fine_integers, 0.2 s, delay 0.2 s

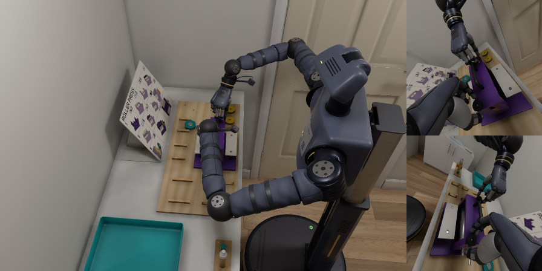R 454 -262 966, 0 0 -100, 31 95 0, 32, tips 15 23 125, 24 70 126, 6 70 125, -10 41 65, -21 39 59. L 481 -87 968, 0 0 -100, -25 97 0, 19, tips 16 -23 124, 15 -70 125, 6 -43 74, -10 -40 66, -21 -39 59. Base. Camera 293 947 2147, 14 -67 -73, -98 -20 0
45400,-26151,96610,-4908,-31010,60,3182,1476,2309,12451,2369,6989,12556,638,6993,12503,-978,4070,6550,-2149,3906,5941,48114,-8660,96806,-3955,31142,27,1879,1553,-2309,12410,1545,-7049,12521,610,-4328,7421,-961,-4040,6593,-2146,-3892,5943,0,0,0

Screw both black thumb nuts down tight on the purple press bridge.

45390,-26089,96613,6870,-30667,11,2007,1476,2909,12451,2371,6273,12560,636,6578,12500,-980,4067,6514,-2150,3914,5952,48240,-8729,96769,-15549,27303,-38,1252,1553,-2709,12410,1545,-6649,12521,605,-4343,7449,-963,-4044,6581,-2127,-3892,5946,3,0,-4
